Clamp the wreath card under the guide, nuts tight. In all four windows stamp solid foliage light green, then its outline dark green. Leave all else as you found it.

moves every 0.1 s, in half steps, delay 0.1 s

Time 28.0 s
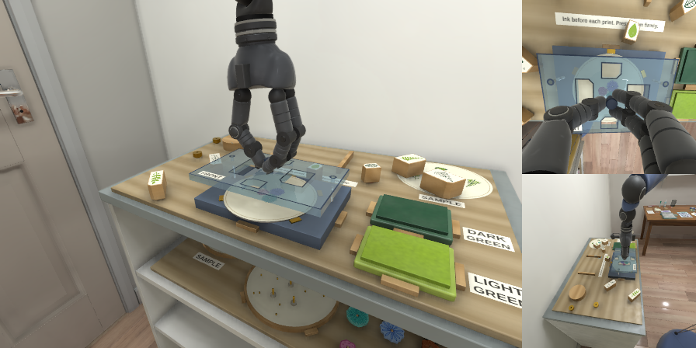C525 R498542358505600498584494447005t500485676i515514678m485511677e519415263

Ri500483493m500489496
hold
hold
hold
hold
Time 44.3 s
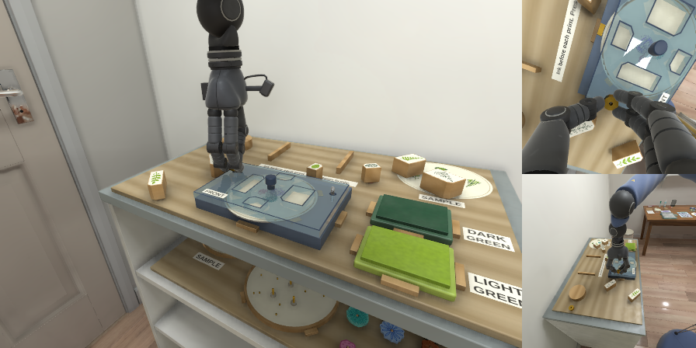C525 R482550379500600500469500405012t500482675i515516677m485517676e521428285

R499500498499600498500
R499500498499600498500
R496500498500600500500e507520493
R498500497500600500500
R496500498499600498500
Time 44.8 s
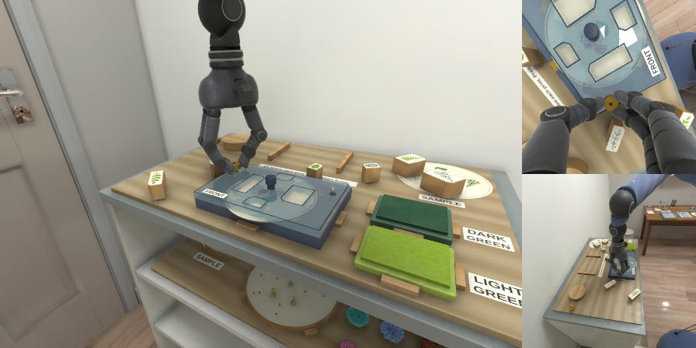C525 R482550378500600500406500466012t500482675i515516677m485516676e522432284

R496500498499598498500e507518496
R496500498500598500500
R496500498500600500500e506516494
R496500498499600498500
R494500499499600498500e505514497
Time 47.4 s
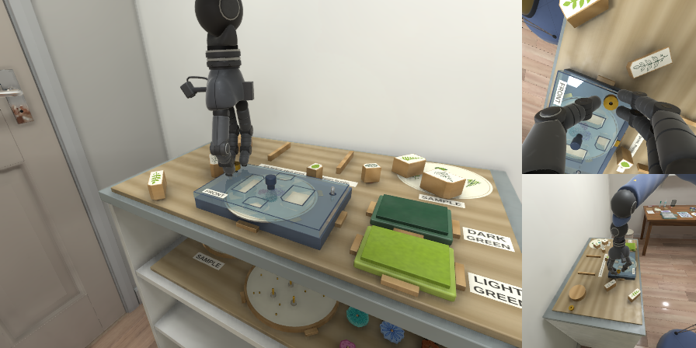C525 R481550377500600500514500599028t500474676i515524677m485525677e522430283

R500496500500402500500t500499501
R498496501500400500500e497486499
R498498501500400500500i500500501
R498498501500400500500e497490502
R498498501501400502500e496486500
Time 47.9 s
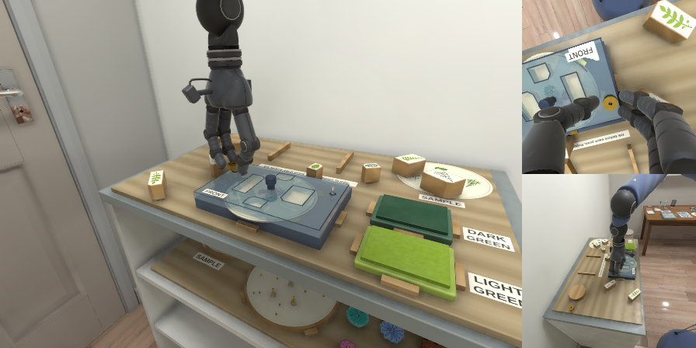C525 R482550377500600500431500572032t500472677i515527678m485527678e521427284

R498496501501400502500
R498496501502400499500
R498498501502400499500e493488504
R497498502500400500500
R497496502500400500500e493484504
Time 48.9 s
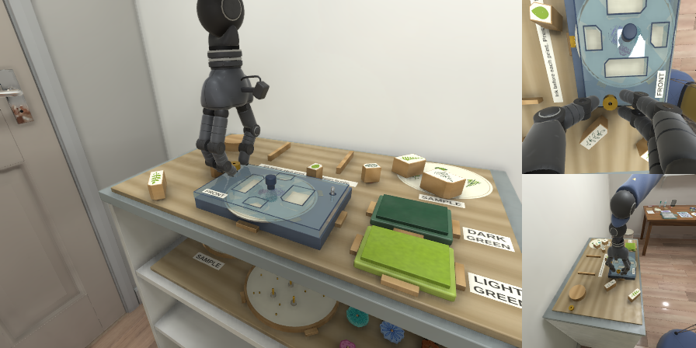C525 R482550378500600499446499416032t500472677i515526678m485527678e517418287

R496496500502400499500e493484504
R494498499500400500500
R496496500500400500500e490482506
R497498499500400500500
R494496499500400500500e490482504
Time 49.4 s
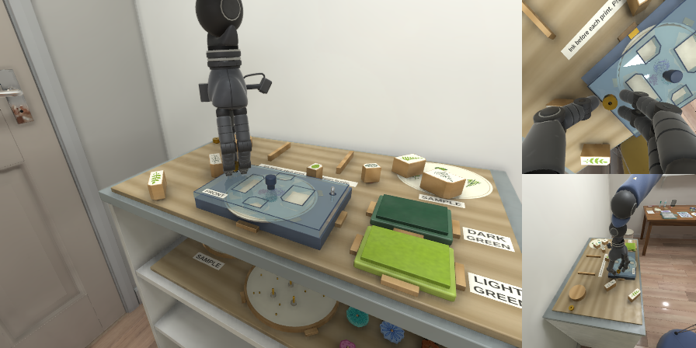C525 R481550378500600500533500406032t500472677i515526678m485527678e514413288

R496496498500400500500
R496496498501400502500e490482504
R496498498501402502500
R496498498500402500500
R496498498502400499500e489482505
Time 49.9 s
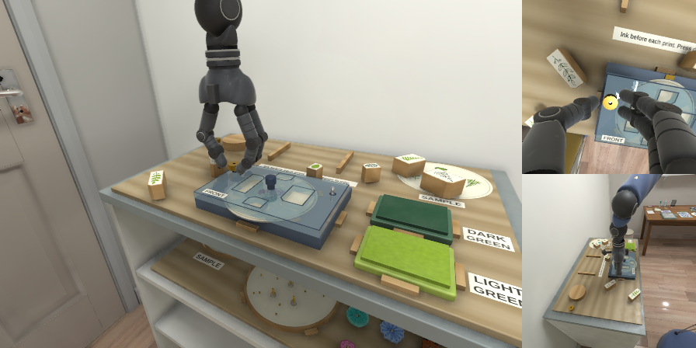C525 R481550378500600500597500476032t500472677i515526678m485527678e511406290

R496496498500402500500e501500497
R496498498500410500500e530548483
R498500497500430500500e542570476
R501500497500464500500
R500498500500490500500
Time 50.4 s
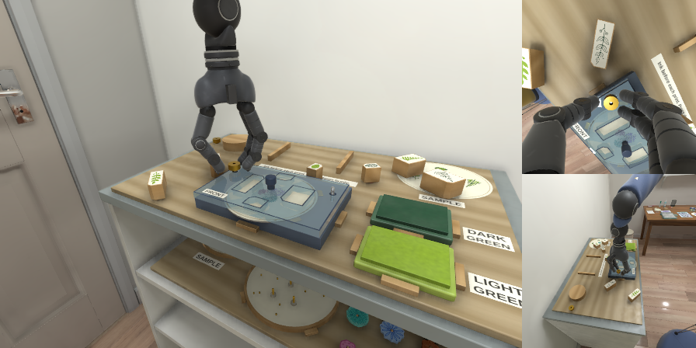C525 R481550377500600500591500541032t500472677i515526678m485527678e514412288

hold
hold
R497498499t500505500i500494500m500493501
R497500499m500490501
Rt500505500i500494500m500495500
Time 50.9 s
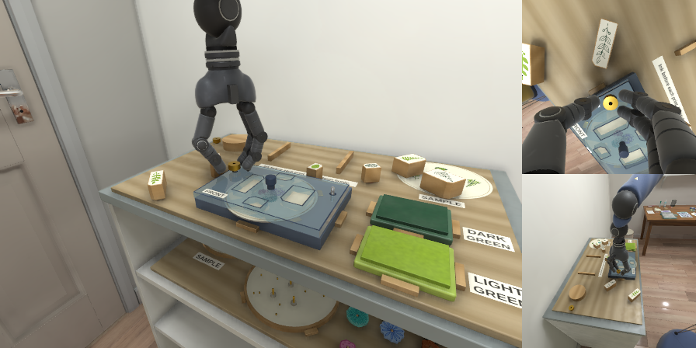C525 R481550377500600500591500542027t500475677i515524679m485524678e515413288

Rt500505500i500494500m500495500
R497496499500502500500t500501499i500499499m500498499
R497496499500508500500t500506498i500495498m500493498
R497498499500526500500t500511495i500491496m500489496
R496498500500548500500t500517493i500486495m500486495e517538494
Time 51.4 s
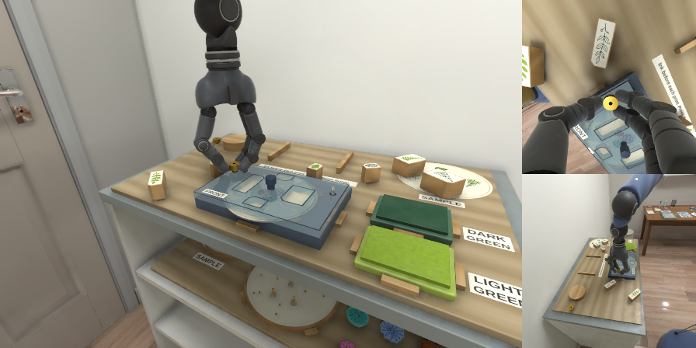C525 R481550377500600500593500538015t500480676i515519678m485517678e515414287

R497496502500572500500t500517493i500486495m500486495e526554488
R497496502500590500500
R497496502499598498500
R498496501499598498500t500515494i500489496m500489496
R498496501500598500500t500514494e507520496
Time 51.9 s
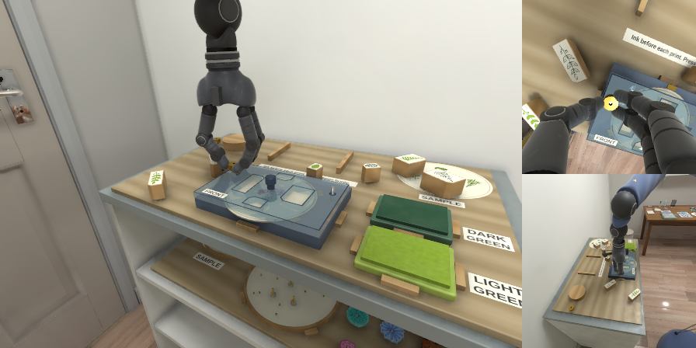C525 R481551378500600500594500467012t500482675i515517677m485515677e519422286

R498498501500600500500
R500496500499600498500t500514495i500490496m500490496e506516498
R500496500499598498500t500513495e499502503
R500498500500594500500
R500496500500594500500e504510495
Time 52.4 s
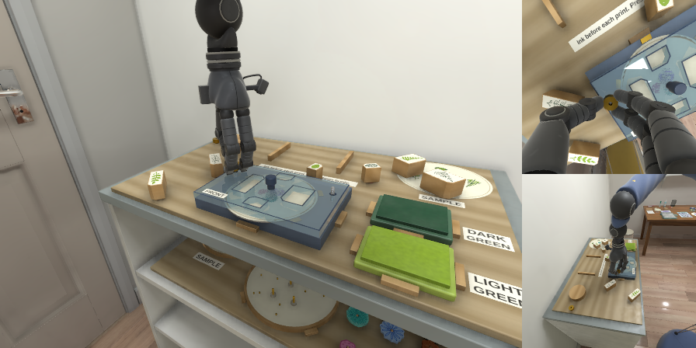C525 R481551378500600500534500406012t500481676i515517677m485515677e520425286

R500498500500598500500
R499498498499600498500
R499498498499600498500e506520498
R499498498499598498500t500513495i500491497m500491497
R499496498500598500500e506514494
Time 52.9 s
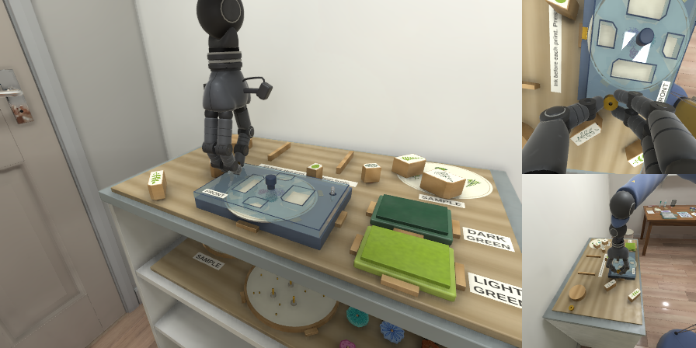C525 R482551379500600500448500414012t500481676i515517677m485515677e521429285

R498498497500598500500
R498498497500598500500t500512495
R498498497497600499500i500491497e507518496
R498498497497600499500
R498498497499600498500e506514494
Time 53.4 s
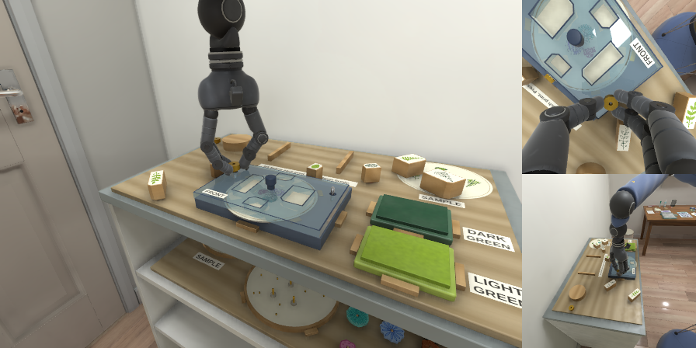C525 R482551378500600500401500487012t500481676i515517677m485515678e523433283

R497498495500598500500
R495498496500598500500e504514495
R496498498499598498500
R494498499499600498500
R494498499500600500500t500511496i500492497e505518497
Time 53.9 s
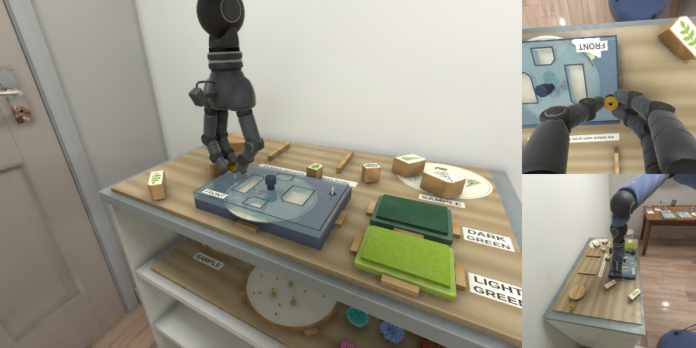C525 R482551377500600500434500575012t500481676i515517677m485515678e524437283

R494498499500598500500
R494498499500598500500e503514498
R494498499500598500500m500492497
R496498500500598500500t500511496e498500501
R494498502500596500500e497490502
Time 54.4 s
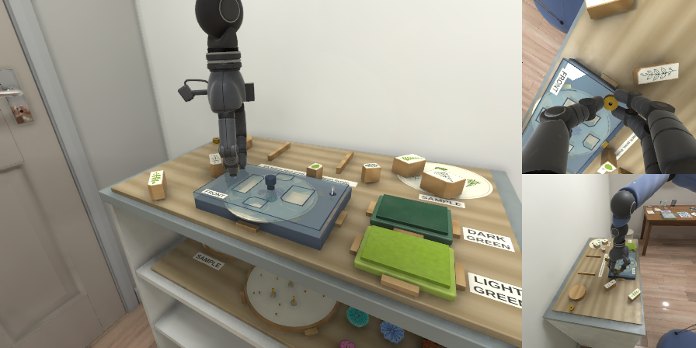C525 R481551377500600500508500600012t500481676i515517677m485515678e525439282

R494498502499592498500e490462506
R496498500500584500500e484446505
R496498500500554500500
R498498501500522500500
R498498501
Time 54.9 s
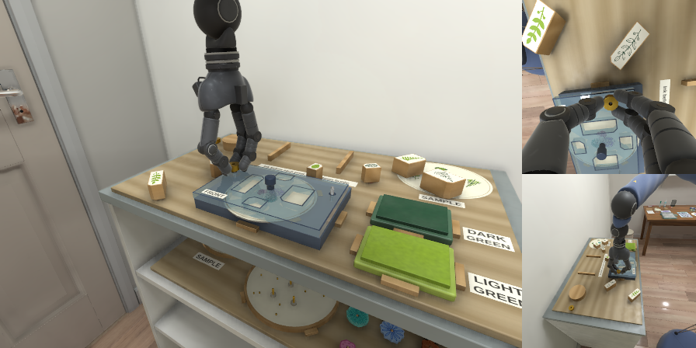C525 R481551377500600500568500573012t500481676i515517677m485515678e522430284

hold
Rt500509497i500494498m500493497
R497494499500498500500t500503499i500498499m500497499
R496492500500496500500t500499500i500501500m500501500
R496492500500490500500t500498500i500502500m500502500
R497492499500480500500t500497500i500503500m500503500e499494498
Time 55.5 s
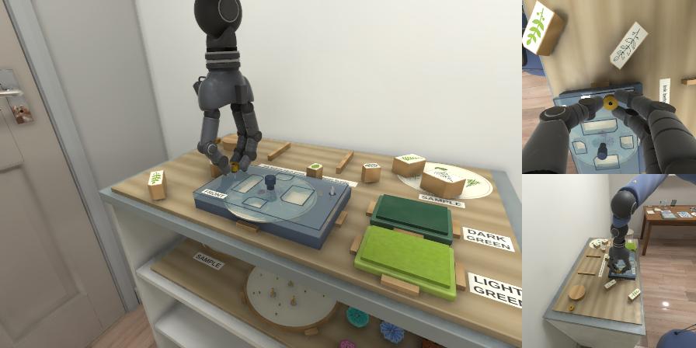C525 R481551377500600500568500574014t500480676i515518678m485516678e522430284

R497494499500456500500t500496500i500504500m500504500e497490499
R497496499500432500500t500493500i500506500m500510500
R499496498500414500500t500495500i500506500m500510500e497492499
R502496499500404500500m500507500
R500498500500400500500m500502500e498486497
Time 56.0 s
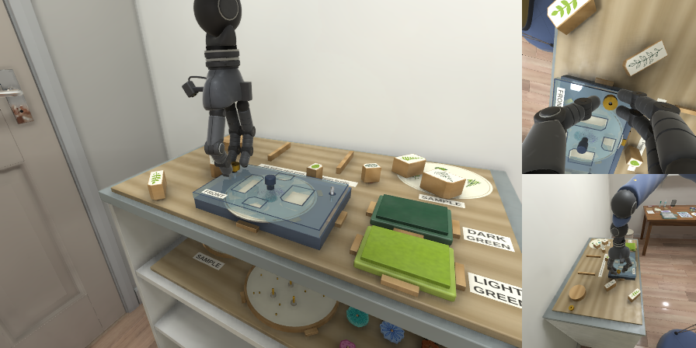C525 R481550377500600500527500596029t500473676i515524678m485525678e521428284

R500498500501400502500m500499500
R500496500500400500500e496486500
R500496500502400499500
R497498502502400499500e493486504
R498498501500400500500
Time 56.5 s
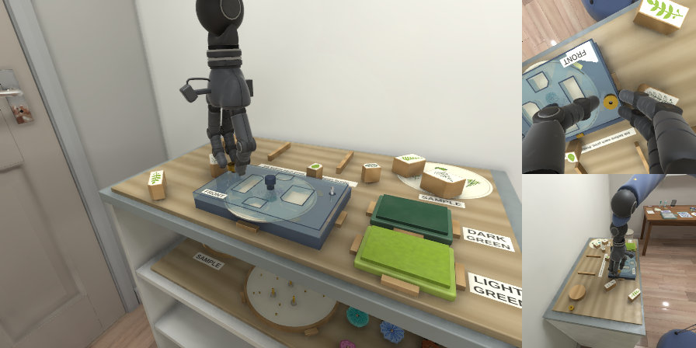C525 R482550377500600500441500581032t500472676i515526678m485527678e520424284

R499496503500400500500e493484504
R499496503500400500500
R497498502500400500500e494486506
R496498500500400500500
R498496501500400500500e493484504
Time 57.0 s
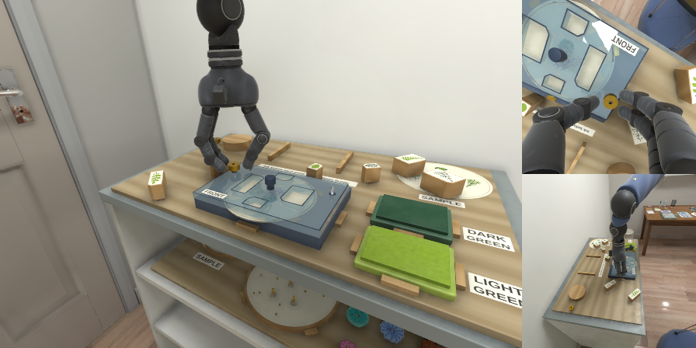C525 R482550378500600500400500503032t500472676i515526678m485527678e517419286

R497496502500400500500
R497496502500400500500e492484505
R496498500501400502500
R496496500503400501500e490482504
R496496500502398499500
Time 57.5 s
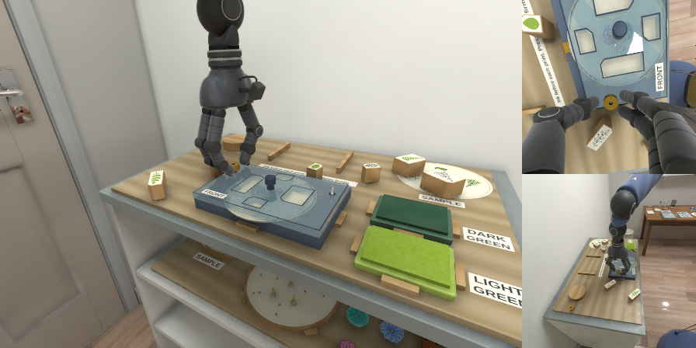C525 R482550378500600500436499423032t500472676i515526678m485527678e515414288

R494496502500398500500
R496498500500400500500e491486508
R497498499500400500500
R494496499500400500500e489480505
R493498497501400502500
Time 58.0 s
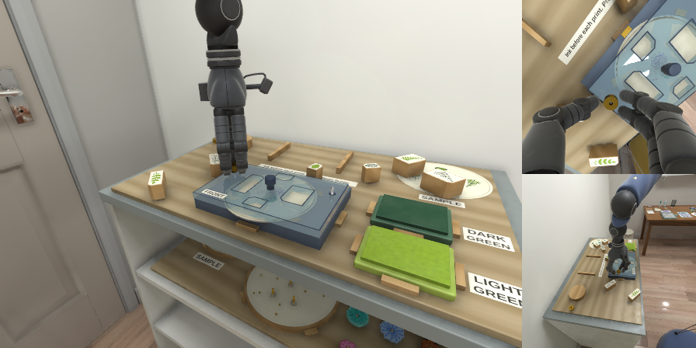C525 R481550379500600500522500402032t500472676i515526678m485527678e512409290

R494496499501400502500e489482505
R498496497500400500500
R497496499502400499500
R496498498502400499500e487482506
R496496498500400500500
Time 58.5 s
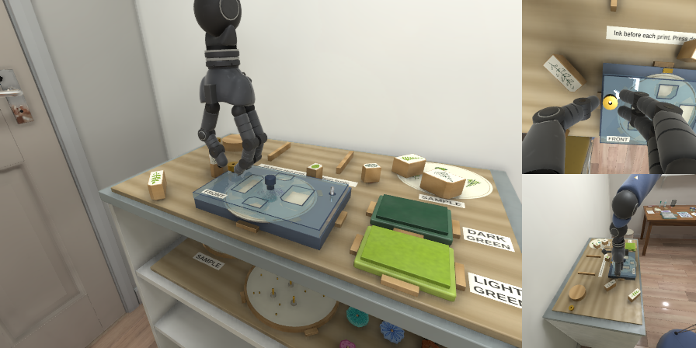C525 R481550378500600500590500457032t500472676i515526678m485527678e509403291

R496496498500402500500e498496501
R496500498501408502500e530542483
R500502496500426500500e545568474
R501500497500460500500
hold
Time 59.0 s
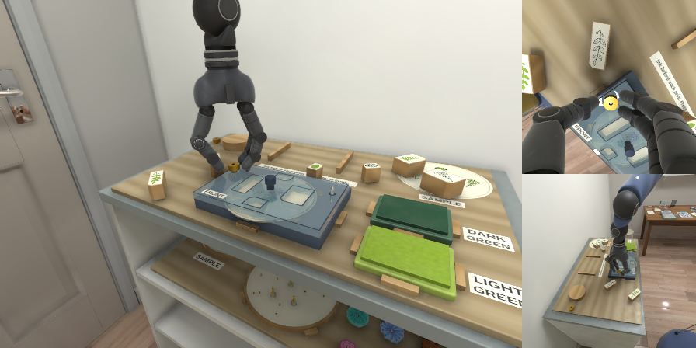C525 R481550378500600500593500537032t500472676i515526678m485527678e511407289

R494494502
hold
hold
hold
R499498498
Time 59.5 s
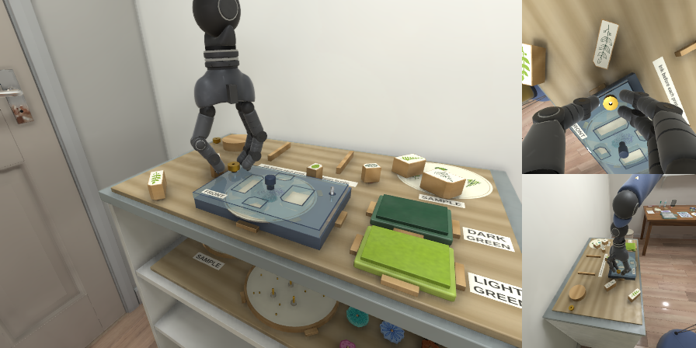C525 R481550378500600500591500542032t500472676i515526678m485527678e512408289

R499498498
hold
hold
R497498499t500502500i500498500m500498500e509518499
R497500499t500510500i500490500m500490500e516528495
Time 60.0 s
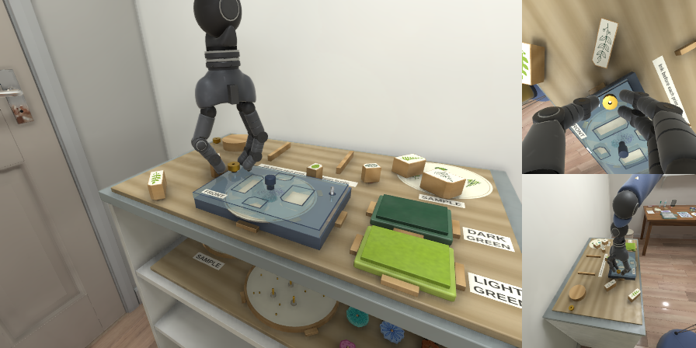C525 R481550377500600500591500542032t500472676i515526678m485527678e512408289

Rt500506498i500495499m500495499e516532495
Rt500501500i500498500m500498500e513528494
R498496501500502500500t500501500i500499500m500499500
R497498502500508500500t500514496i500490497m500489497
R496498500500526500500t500525490i500481493m500480493
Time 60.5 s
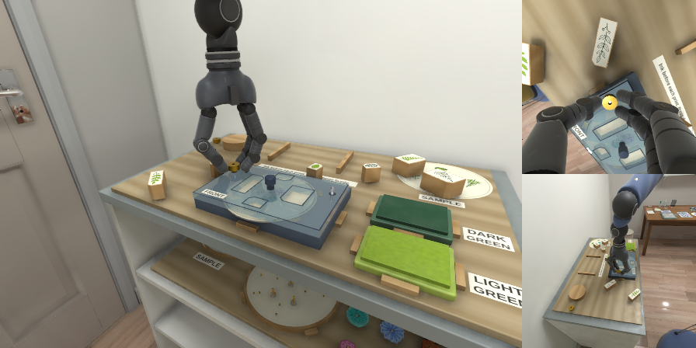C525 R481551377500600500591500541020t500478676i515520678m485521678e515414287

R497498502499548498500t500529485i500478490m500478490e501500502
R498496501499572498500t500525487i500480492m500482492e499500503
R499496503500590500500t500523489i500481493m500483493
R498496501500598500500t500522490i500482494m500484494e510520494
R500496500500598500500i500483494
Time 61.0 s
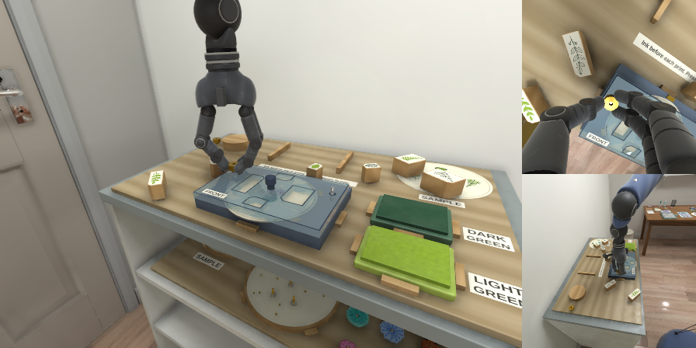C525 R481551378500600500599500484011t500482675i515517677m485516677e515415288

R498496501499598498500t500521491i500484494m500485494
R498496501499600498500t500520491i500485494m500486494e511520495
R500496500500600500500t500519492i500486495m500487495
R500496500500598500500t500518492e510520494
R500496500500598500500i500487495m500488495
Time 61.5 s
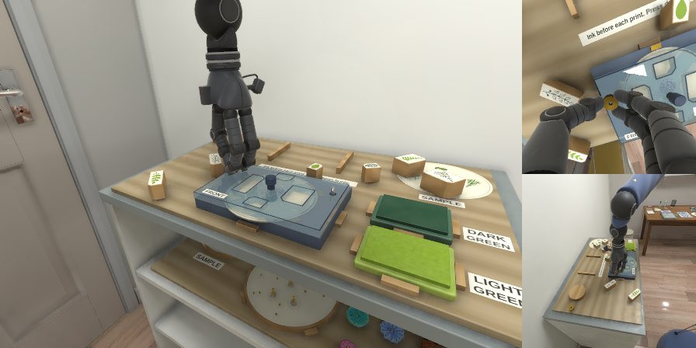C525 R481551378500600500550500413012t500482675i515517677m485516677e518420287

R500496500499600498500t500517493m500489496e508520497
R499498498499598498500i500488495
R501498497500598500500t500516493e507518493
R501496497500600500500
R501498497500600500500
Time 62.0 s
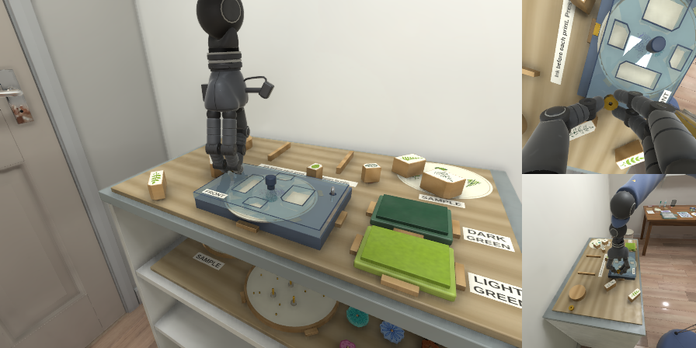C525 R482551379500600500463500407012t500482676i515517677m485516677e519424285

R500498496499598498500e508520495
R498496497497598499500
R498498497497598499500e506516498
R498498497500600500500
R498498497500600500500e506518494
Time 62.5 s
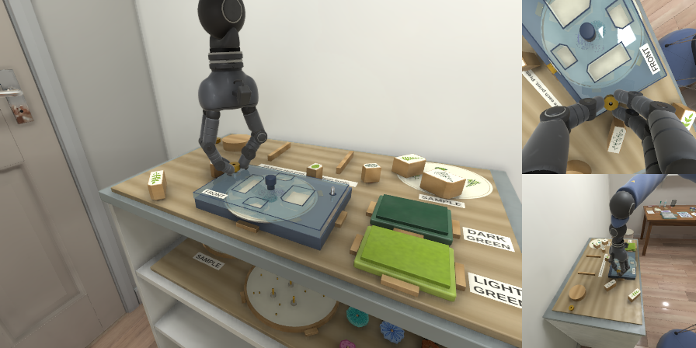C525 R482551378500600500405500470012t500482675i515517677m485516677e521428285

R498498497499598498500
R496498498499598498500
R495498496500598500500e506518494
R495498496500600500500
R496498498499598498500
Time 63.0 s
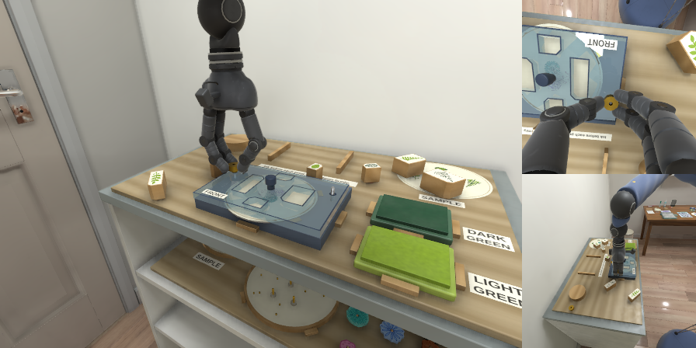C525 R482551377500600500417500556012t500482675i515517677m485516677e523432283

R494498499499598498500e504516500
R494498499500600500500
R494498499500600500500e503512498
R494498499500598500500
R494498502500598500500
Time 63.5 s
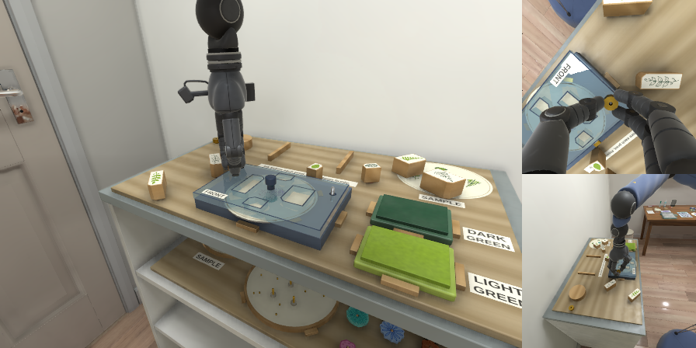C525 R482551377500600500501500600012t500482675i515517677m485516677e524436282

R494498502500598500500e502506499
R494498502498594501500e490466506
R496498500500580500500e489464505
R496496500499548498500
R497496499500518500500
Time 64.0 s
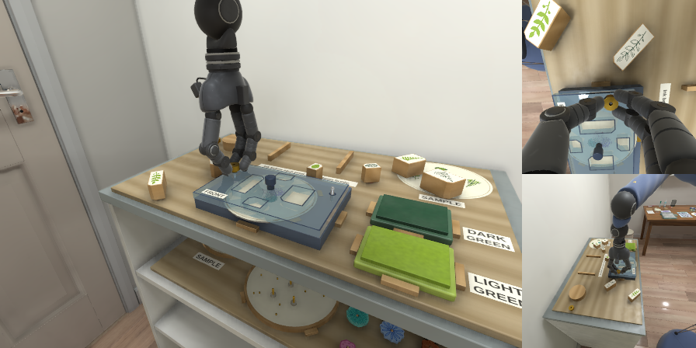C525 R481551377500600500565500576012t500482675i515517677m485516677e522432283

hold
hold
R498494501500498500500t500510497i500493498m500493498
R498492501500496500500t500503499i500498499m500498499
R498492501500488500500t500499500i500501500m500501500
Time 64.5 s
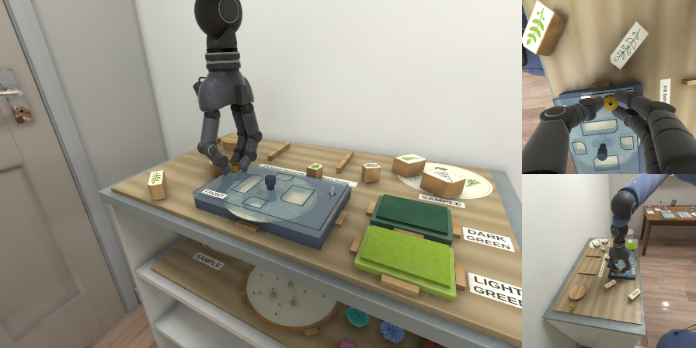C525 R481551377500600500567500574013t500481676i515517677m485516677e522432283

R497494499500476500500t500498500i500502500m500502500
R497494499500454500500t500497500i500503500m500503500e497492502
R499496498500430500500t500496500i500504500m500505500
R499496498500414500500t500494500i500506500m500508500
R499498498500404500500e497490499
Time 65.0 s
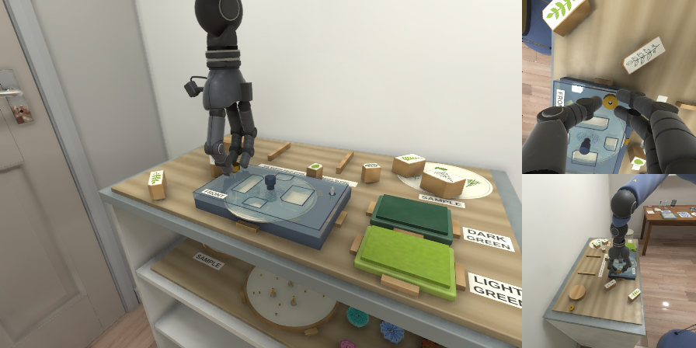C525 R481550377500600500525500597024t500475676i515522677m485522677e522430284

R500498500502400499500i500504500
R498496501502398499500e496486500
R500496500500400500500i500501501m500501501
R498496501500400500500e495486503
R498500501500400500500t500499500
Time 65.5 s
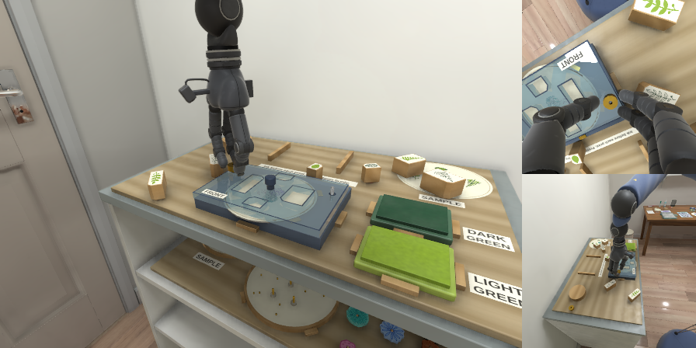C525 R482550377500600500439500579031t500473676i515526678m485527678e520426284

R498498501500400500500e495486503
R499496503500400500500
R499496503500398500500e495486503
R498498501500398500500
R498496501500400500500e494484502
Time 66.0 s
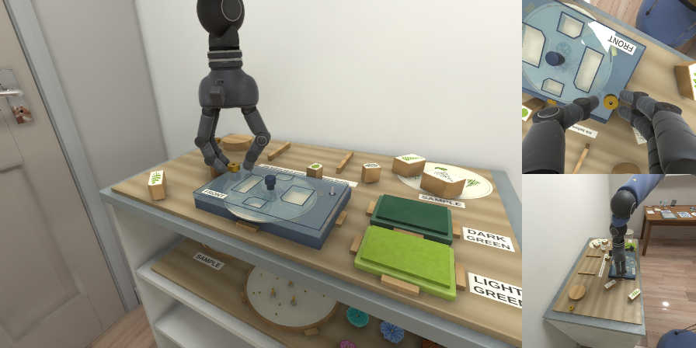C525 R482550378500600500400500509032t500472676i515526678m485527678e519422285

R497496502501400502500
R495496503501400502500e493484504
R496498500500400500500
R496496500502400499500e490482506
R496498500502400499500
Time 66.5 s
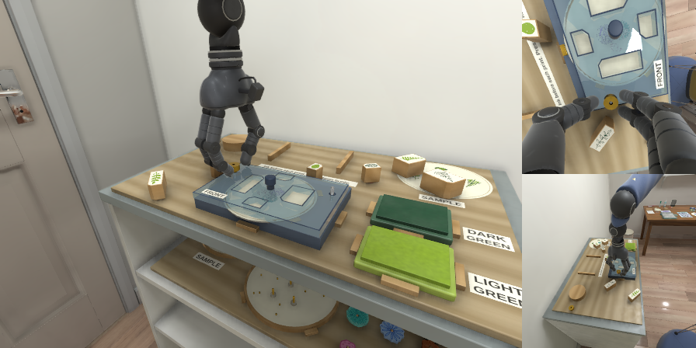C525 R482550378500600500432499427032t500472676i515526678m485527678e517417287

R496496500500400500500
R496496500500400500500e493484504
R496496500500400500500
R494496499500400500500e490482506
R494498499501400502500
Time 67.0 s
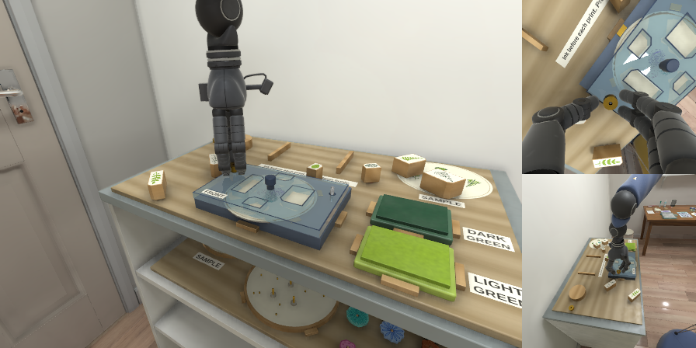C525 R481550378500600499525499403032t500472676i515526678m485527678e513411289

R496498498501400502500e490482504
R496496498500400500500
R496496498502398499500
R496498498501398502500e490484504
R498498497500400500500
